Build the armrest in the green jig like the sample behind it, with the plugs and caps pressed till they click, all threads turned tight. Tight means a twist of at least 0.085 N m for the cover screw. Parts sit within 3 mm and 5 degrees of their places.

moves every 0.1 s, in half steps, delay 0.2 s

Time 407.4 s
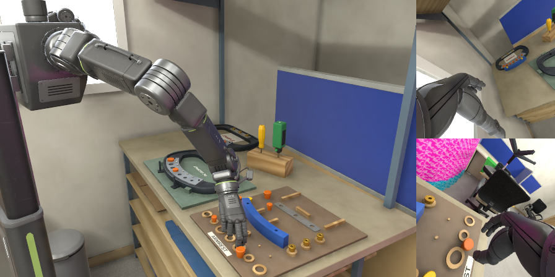C519 R518635432500600500521500402038t513514604i520564606m505565605r492534556l482533550e476533424 L371532633501600500426501433081t513510603i518411604m503410605r489410602l476412586e288520597

hold
hold
R498498502
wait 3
R506516500
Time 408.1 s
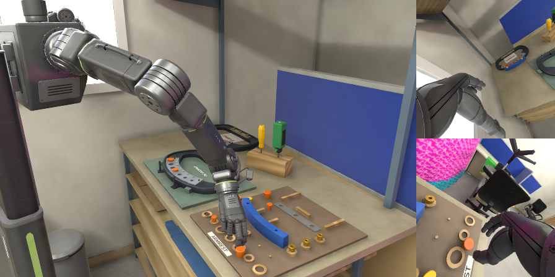C519 R518635432500600500521500402038t513514604i520564606m505565605r492534556l482533550e476533424 L371532633501600500426501433081t513510603i518411604m503410605r489410602l476412586e288520597

R512534502
R514544503
R514544503
R508538500
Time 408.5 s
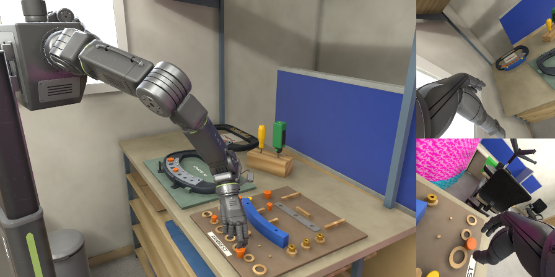C519 R519639432500600500521500402038t513514604i520564606m505565605r492534556l482533550e477536427 L371532633501600500426501433081t513510603i518411604m503410605r489410602l476412586e288520597

R504532500
R500522500
hold
hold
